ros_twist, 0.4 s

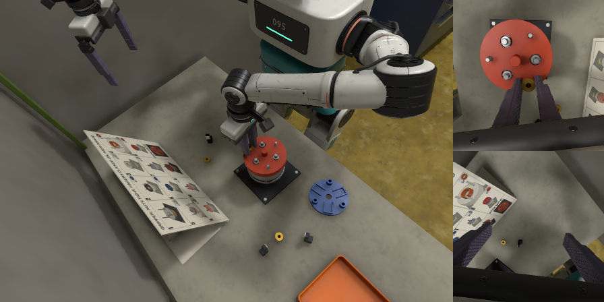R 541 -225 362, 0 0 -100, -82 -58 0, 128. L 416 135 156, 0 0 -100, 99 13 0, 23. Base. Camera 654 481 866, -22 -47 -86, -74 65 -16

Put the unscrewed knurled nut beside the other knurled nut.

right_twist: {linear: {x: 0.000, y: 0.000, z: 0.000}, angular: {x: 0.00, y: 0.00, z: 0.00}}
right_gripper: {position: 0.128}
left_twist: {linear: {x: 0.001, y: -0.016, z: 0.040}, angular: {x: 0.00, y: 0.00, z: -0.06}}
left_gripper: {position: 0.000}
cmd_vel: {linear: {x: 0.000, y: 0.000}, angular: {z: 0.000}}
